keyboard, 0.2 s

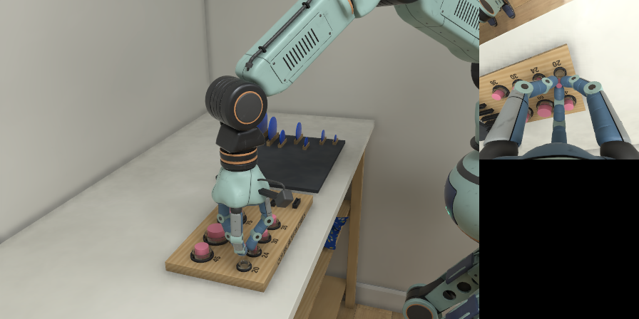R -11 437 685, 1 100 0, -95 1 -31, 6, tips 0 -11 146, 9 6 146, -10 6 146. Base. Camera 504, -2 38 93, 100 4 0

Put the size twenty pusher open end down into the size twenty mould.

> f7 s1 x6
